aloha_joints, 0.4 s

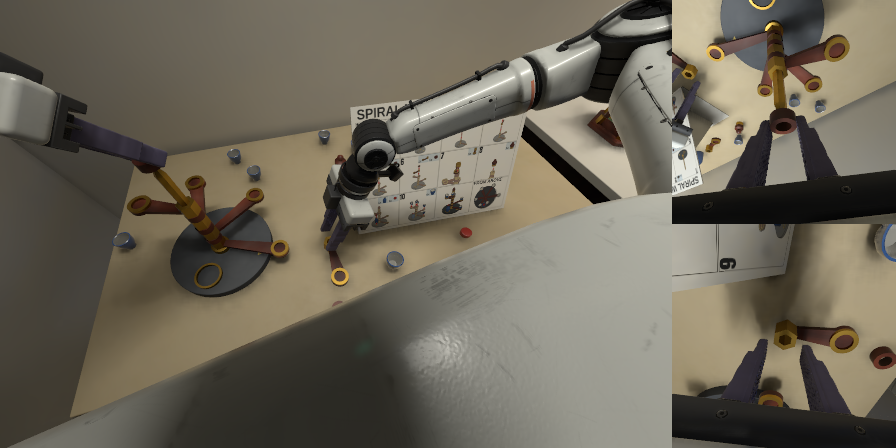R joints 96 45 -120 115 87 -49 -14, 399 -121 54, 4 29 -96, -99 13 0, 43. L joints 92 51 -71 117 84 -79 29, 496 125 307, 43 -34 -84, 62 79 0, 32. Torso joints 391. Base. Head -23 57. Camera 134 -27 546, 50 -21 -84, -39 -92 0
[1.599, 0.883, -1.231, 2.040, 1.475, -1.377, 0.509, 0.25, 1.674, 0.780, -2.088, 2.012, 1.521, -0.847, -0.243, 0.34, 0.391, 0.000, 0.000, 0.000, -0.400, 1.000]

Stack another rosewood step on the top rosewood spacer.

[1.503, 0.911, -1.281, 2.085, 1.369, -1.289, 0.523, 0.00, 1.612, 0.760, -2.104, 1.971, 1.469, -0.804, -0.240, 0.02, 0.391, 0.000, 0.000, 0.000, -0.399, 1.000]
